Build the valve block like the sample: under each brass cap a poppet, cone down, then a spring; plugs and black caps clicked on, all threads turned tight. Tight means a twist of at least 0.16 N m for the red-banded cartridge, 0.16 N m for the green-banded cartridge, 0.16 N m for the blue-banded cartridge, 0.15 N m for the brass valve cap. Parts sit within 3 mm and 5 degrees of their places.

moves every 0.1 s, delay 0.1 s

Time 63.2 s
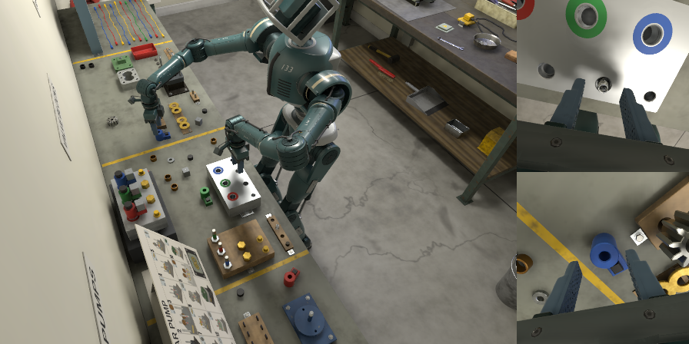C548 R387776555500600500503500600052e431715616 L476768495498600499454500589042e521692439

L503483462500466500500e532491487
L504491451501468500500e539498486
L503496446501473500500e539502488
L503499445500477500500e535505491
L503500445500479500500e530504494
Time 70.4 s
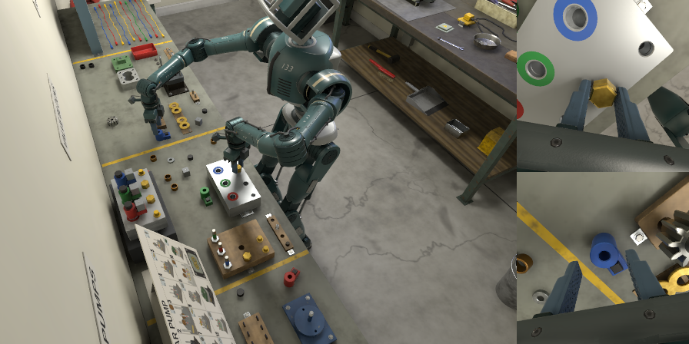C548 R387776555500600500503500600052e431714616 L476772496498600500566502576029e519689440

L499501498499558499500
L499501498499558499500e498496502
L499501498499558499500
L499501497499559499500e498496502
L499501498499559499500
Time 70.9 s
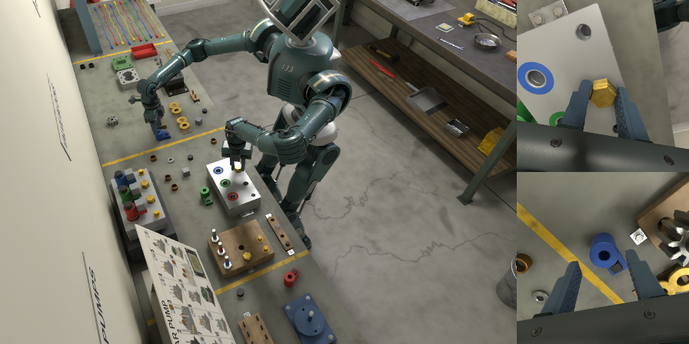C548 R388776555500600500503500600052e431715616 L476772496498600499597501476029e519688441

L498501498499558500500e498495502
L498501498499558500500
L498501498499558500500
L498501498499558499500e498497501
L498501499499558499500
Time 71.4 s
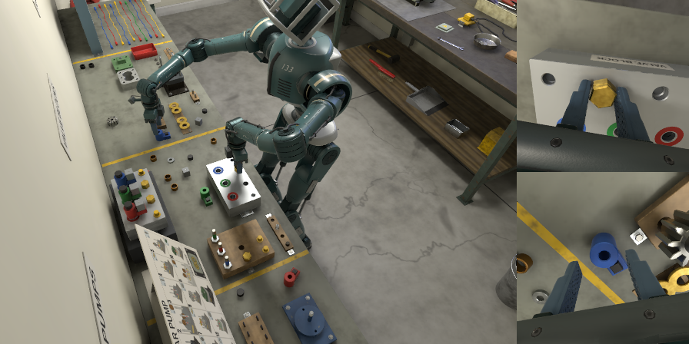C548 R388775555500600500503500600052e431715616 L476772496498600500523500403029e519686441

L498501499499558500500
L498501499499555500500e498496502
L498501499499534500500
L498501499499512501500
hold
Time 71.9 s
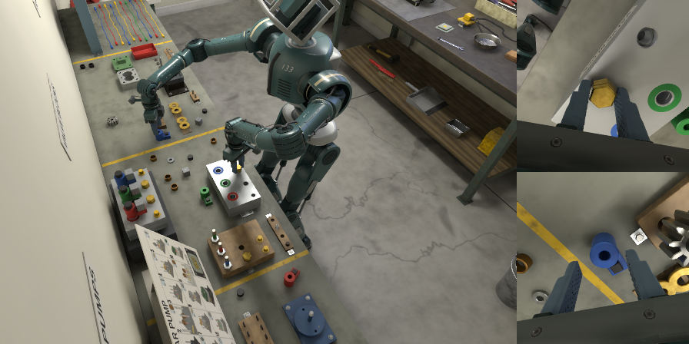C548 R388776555500600500503500600052e431715616 L476772496499600499435499424029e518684442

L498501499500500501500
hold
hold
L498501499500500501510
L498501499500500501508
hold
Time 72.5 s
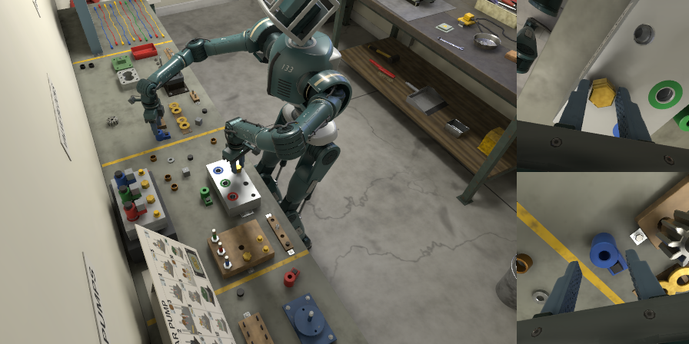C548 R388776555500600500503500600052e431715616 L476773495499600499433499426036e518685442

hold
L500499501500496500500
L500500500500476500500
L500500500500455500500
L500500500500445501500e499501501
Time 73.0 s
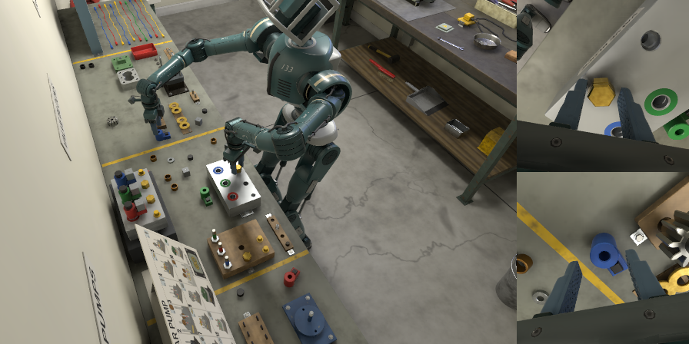C548 R387776555500600500503500600052e431715616 L476773495499600499453499412037e518685442

L500500501500443501500
L501500501500443501500
L501500500500444500500e500502500
L500500499500444500500
L499500500500443501500
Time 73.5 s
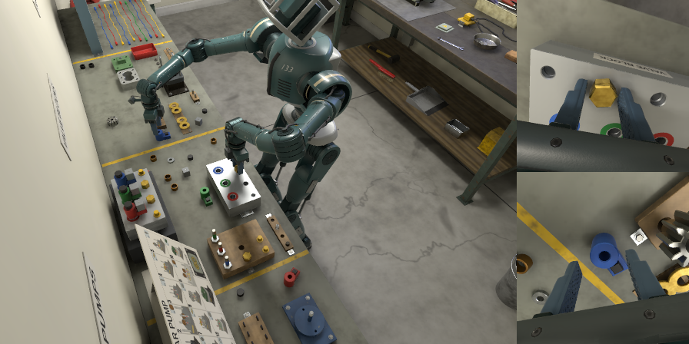C548 R388776555500600500503500600052e431715616 L476773496499600499555500416037e518686442

L500500500500443501500e500503500
L501500500501444501500
L501500500501444501500
L500500500500443500500e500502499
L500500500500443500500
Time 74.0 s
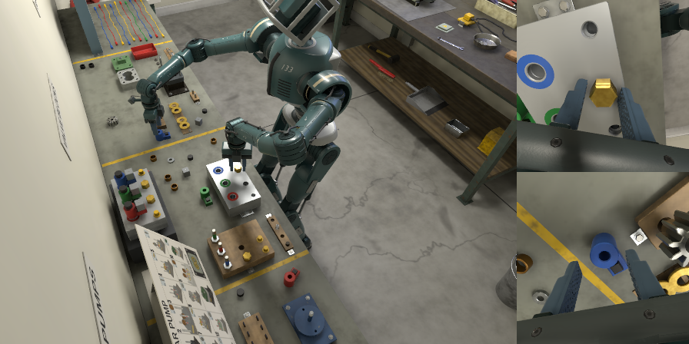C548 R388776555500600500503500600052e431715616 L476773496498600499600502508037e519688441

L500501501500443500500
L501501500500443500500e501503499
L500500500500444501500
L500499501500444501500
L500500500501443500500e501502499
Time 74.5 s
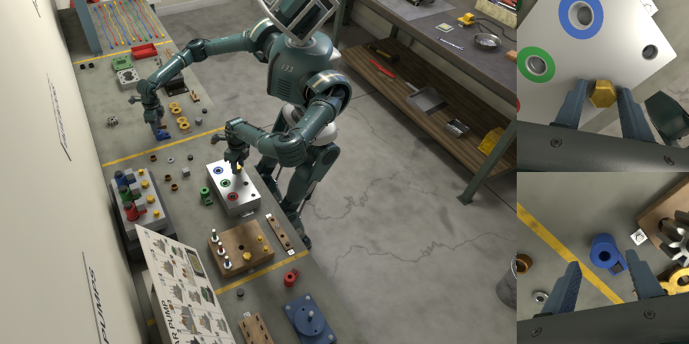C548 R388776555500600500503500600052e431715616 L476773496498600499541502591037e519690440

L500500500501443500500
L501501500500444500500
L501501500500444500500
L500500500500443501500e502503499
L500500500500443501500
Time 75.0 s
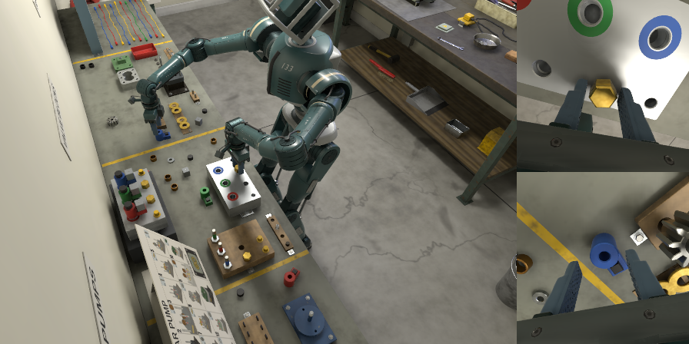C548 R387776555500600500503500600052e431714616 L476773496499600500440499580037e520692440

L500499501500447500500
L500500500500467500500e500501500
hold
hold
L500500500500500500500
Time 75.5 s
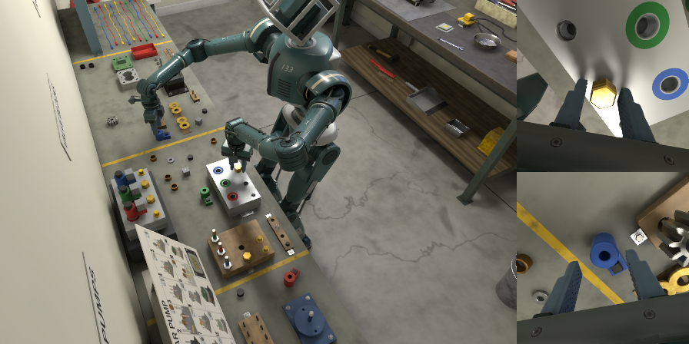C548 R388776555500600500503500600052e431715616 L476773496499600499405499531037e520693439

hold
L500500500500500500463
hold
hold
hold
L500500500500504500500
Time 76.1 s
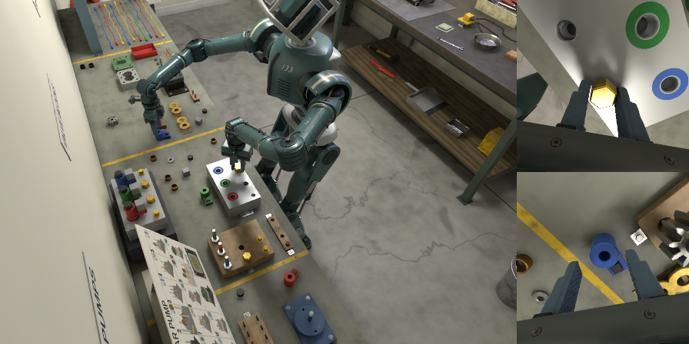C548 R387776555500600500503500600052e431715616 L476773496498600499405499530029e520693439

L500500500500524499500
L500500499501545499500e500495500
L500500499501555499500
L500500499500556499500
L500500499500557500500e498496502
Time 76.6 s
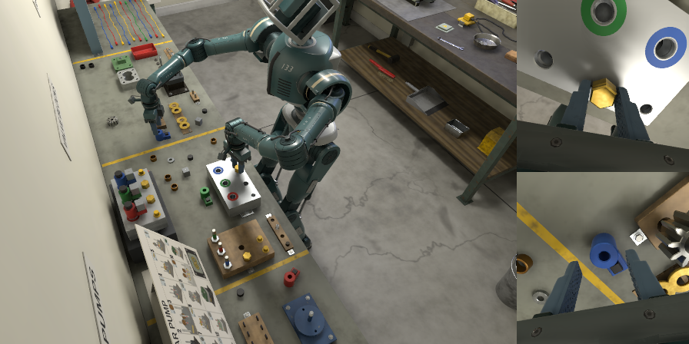C548 R387776555500600500503500600052e431714616 L476773496499600500444499583029e520692440

L500500499500557500500
L500500499500557500500
L500500499500557500500e498497502
L500499500500557500500
L500499500500557500500
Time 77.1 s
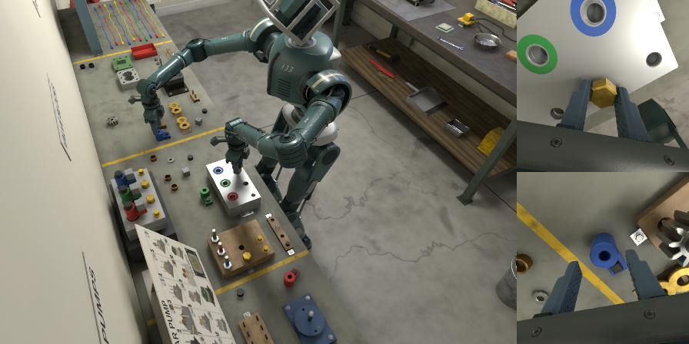C548 R388776555500600500503500600052e431714616 L476773496499600500546500589029e520691440

L500499500500557500500e498495502
L500499500500557500500
L500499500500557500500
L500499500500557500500e499496501
L500499500500557499500
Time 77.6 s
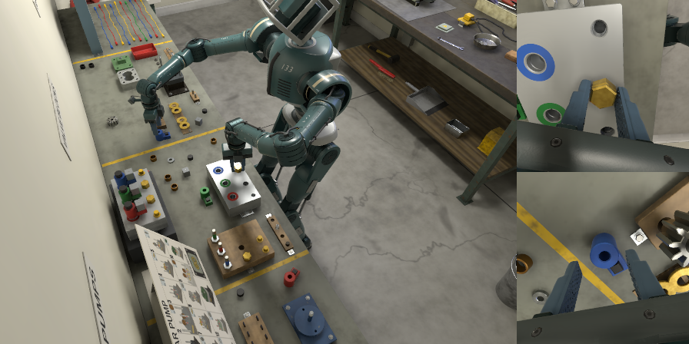C548 R387776555500600500503500600052e431715616 L476773496499600500600501502029e519689440

L500499500500557499500e498495502
L500499500500557500500
L500499500500557500500
L500499500500557499500e499496500
L500499500500557499500
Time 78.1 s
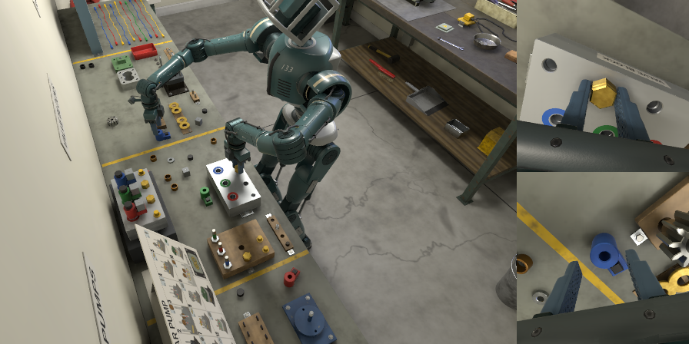C548 R387776555500600500503500600052e431715616 L476773496499600500549501413029e519688441

L500499500500557500500e499494502
L500499499500557500500
L500499499500557500500
L500499499500552500500e499497501
L500499499500533500500
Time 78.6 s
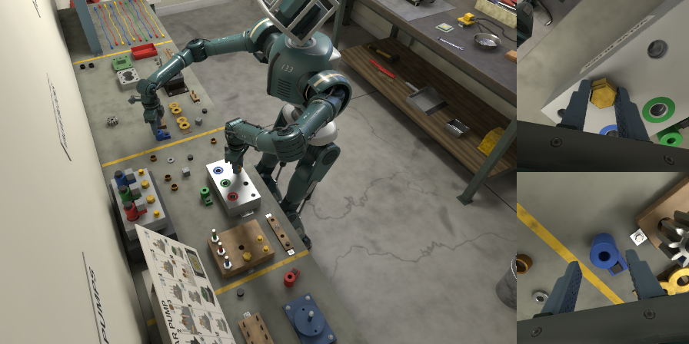C548 R387776555500600500503500600052e431715616 L476773496499600500447499415029e518686441

hold
hold
hold
L500499499500500500510
L500499499500500500508
hold
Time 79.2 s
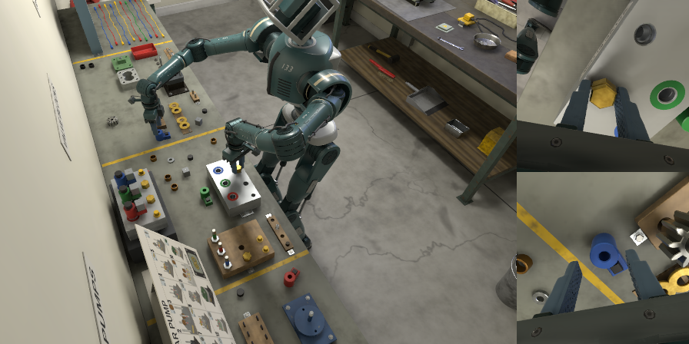C548 R387776555500600500503500600052e431714616 L476773496499600500432499427032e518685442

hold
L501501501500496499500
L501501501500475500500
L500500500500454500500
L500500500500444500500e501501499
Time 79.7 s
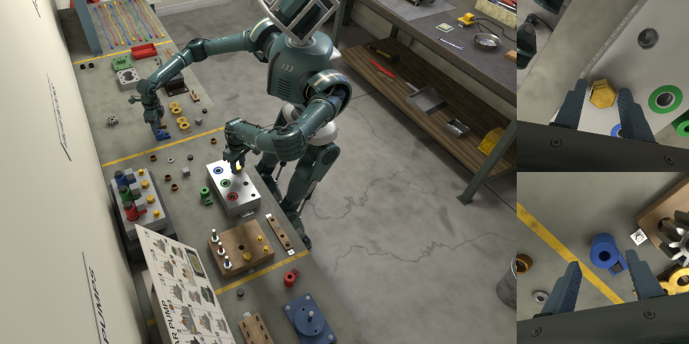C548 R387776555500600500503500600052e431714616 L476773496499600500444499417037e518686442

L500500500500442500500
L500500500500442500500
L500500500499442500500e499502500
L500500500499442500500
L500500500500443500500
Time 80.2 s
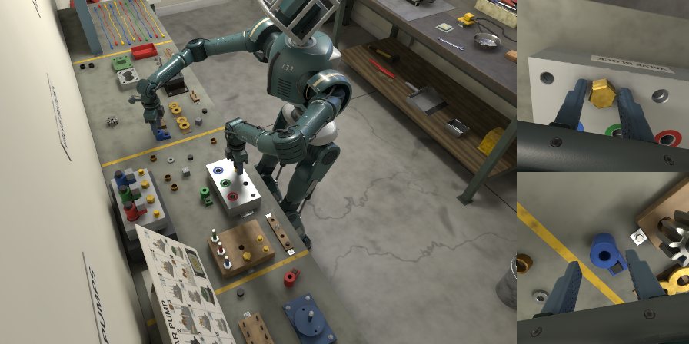C548 R388775555500600500503500600052e431714616 L476773496499600500547500412037e519687441

L500500500500443500500e501501500
L500500500500442500500
L500500500500442500500
L500500500500442500500
L500500500499442500500e499501500
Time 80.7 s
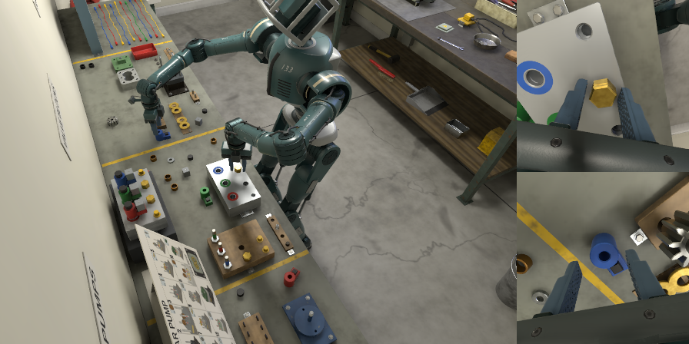C548 R388776555500600500503500600052e431715616 L476773496499600500600501500037e519689440

L500500500499442500500
L500500500500442500500
L501501500500442500500e501503499
L500500500500442500500
L500500501500443500500
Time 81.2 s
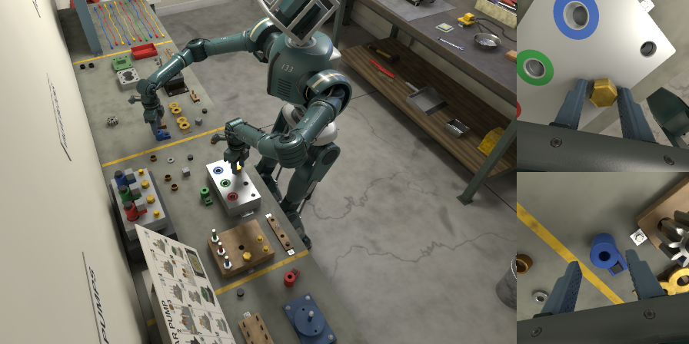C548 R387776555500600500503500600052e431714616 L477773496499600500546500589037e520690440

L500500500500443500500e501501499
L500500500500442500500
L500500500500442500500
L501500500500442500500
L500500500500442500500e500503501
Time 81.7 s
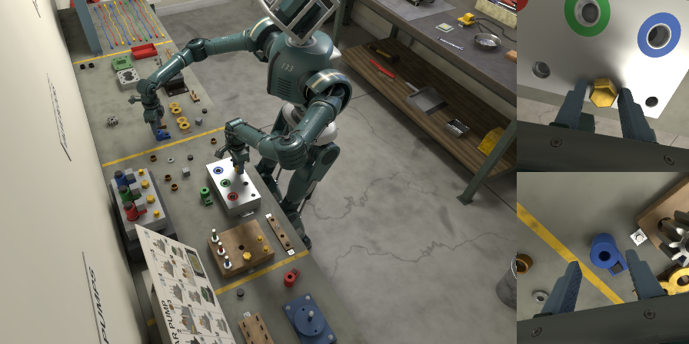C548 R387776555500600500503500600052e431714616 L477773496499600500442499582037e520692439

L500500500499446500500
L500500500500467500500
L500500500500488500500
hold
hold
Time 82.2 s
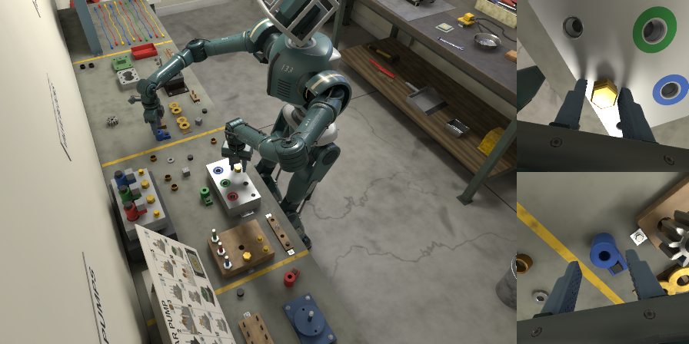C548 R388776555500600500503500600052e431715616 L477773496499600500402499521037e521694439

L500500500500500500463
hold
hold
hold
L501500500500505500500
